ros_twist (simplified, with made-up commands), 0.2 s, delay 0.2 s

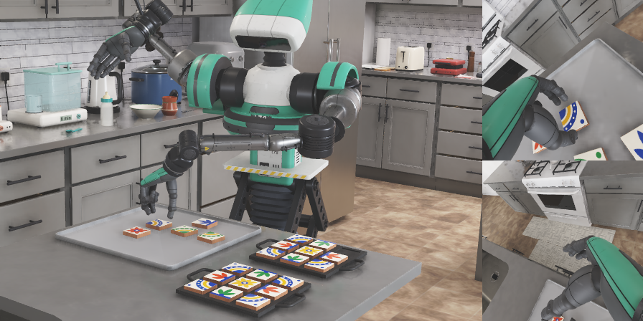R 415 -318 420, 77 23 -59, 4 -95 -31, 96, tips 15 -12 123, 21 106 124, 4 106 125, -13 107 122, -28 104 102. L 462 -137 48, 0 0 -100, 21 98 -1, 51, tips 15 -14 124, 24 -80 126, 6 -80 126, -10 -40 66, -21 -39 59. Base. Camera 2230 836 632, -90 -38 -21, -39 92 3

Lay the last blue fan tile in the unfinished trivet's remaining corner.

right_twist: {linear: {x: 0.000, y: 0.000, z: 0.000}, angular: {x: 0.00, y: 0.00, z: 0.00}}
right_gripper: {position: 0.096}
right_thumb: {thumb_x: 0.000, thumb_y: 0.000, thumb_z: 0.000}
right_index: {index_x: 0.000, index_y: 0.000, index_z: 0.000}
right_middle: {middle_x: 0.000, middle_y: 0.000, middle_z: 0.000}
right_ring: {ring_x: 0.000, ring_y: 0.000, ring_z: 0.000}
right_little: {little_x: 0.000, little_y: 0.000, little_z: 0.000}
left_twist: {linear: {x: 0.001, y: -0.008, z: -0.046}, angular: {x: 0.00, y: 0.00, z: -0.02}}
left_gripper: {position: 0.058}
left_thumb: {thumb_x: 0.000, thumb_y: 0.007, thumb_z: 0.000}
left_index: {index_x: 0.000, index_y: -0.010, index_z: 0.000}
left_middle: {middle_x: 0.000, middle_y: -0.007, middle_z: 0.000}
left_ring: {ring_x: 0.000, ring_y: 0.000, ring_z: 0.000}
left_little: {little_x: 0.000, little_y: 0.000, little_z: 0.000}
cmd_vel: {linear: {x: 0.000, y: 0.000}, angular: {z: 0.00}}
